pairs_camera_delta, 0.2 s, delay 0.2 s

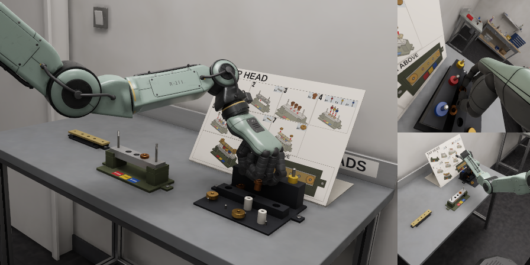R 140 119 1020, -6 95 29, 73 24 -64, 7, tips 22 37 129, 25 72 132, 8 53 77, -13 51 69. Camera 453, 6 -95 -29

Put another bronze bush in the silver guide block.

position x=-35 y=-47 z=+2 rotation rx=+1.0 ry=-11.2 rz=-3.1 grip=-7 thumb thumb_x=+1 thumb_y=+12 thumb_z=-5 index index_x=+1 index_y=-10 index_z=-6 middle middle_x=+0 middle_y=+0 middle_z=-1 ring ring_x=+0 ring_y=+0 ring_z=-1
